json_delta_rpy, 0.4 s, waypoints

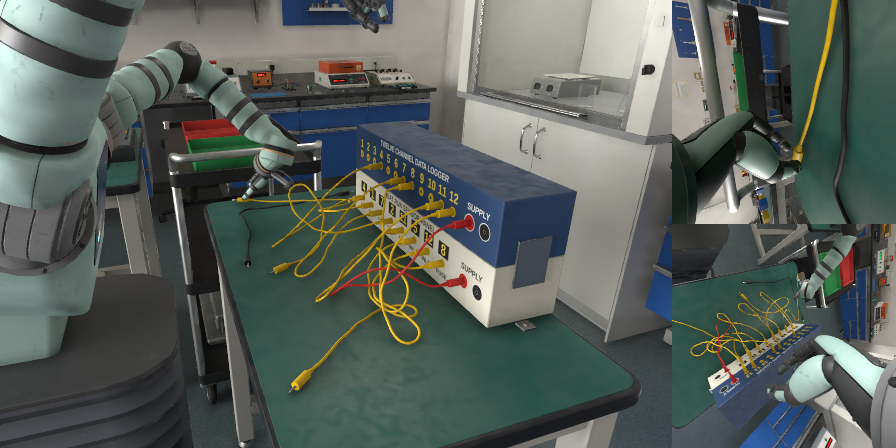R 504 -97 452, 45 -38 -80, 0 90 -43, 9, tips 13 24 104, 13 54 105, 5 37 63. L 407 498 21, -62 21 -76, -36 -93 3, 9, tips 13 -24 104, 13 -54 105, 5 -36 62. Base. Camera 218 -733 458, 31 87 -39, 94 -34 -1

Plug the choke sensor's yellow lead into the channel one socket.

{"right": {"position": {"x": -0.8, "y": -0.6, "z": 0.4}, "rotation": {"roll": 0.0, "pitch": -0.1, "yaw": 0.0}, "thumb": {"thumb_x": 0.1, "thumb_y": 0.1, "thumb_z": 0.0}, "index": {"index_x": -0.9, "index_y": 1.0, "index_z": 0.1}, "middle": {"middle_x": -0.1, "middle_y": 0.0, "middle_z": 0.1}}, "left": {"position": {"x": 0.2, "y": -0.2, "z": -12.0}, "rotation": {"roll": 0.2, "pitch": -0.6, "yaw": 0.0}, "thumb": {"thumb_x": 0.4, "thumb_y": 0.2, "thumb_z": 0.0}, "index": {"index_x": 0.3, "index_y": -0.6, "index_z": -0.1}, "middle": {"middle_x": -0.1, "middle_y": -0.2, "middle_z": -0.3}}}
